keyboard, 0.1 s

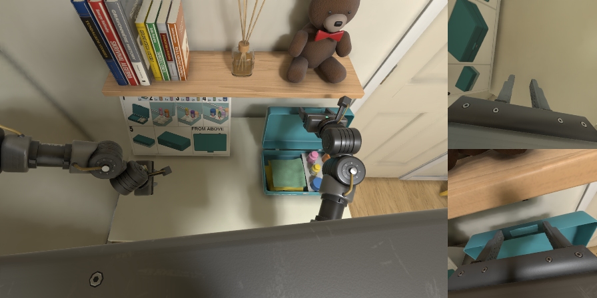R 314 572 478, 3 47 88, 100 0 -3, 82. L -259 733 296, 0 93 37, 3 37 -93, 32. Base. Head -6 60. Camera 1620, 0 87 50, 100 0 0

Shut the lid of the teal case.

R> d1 w2
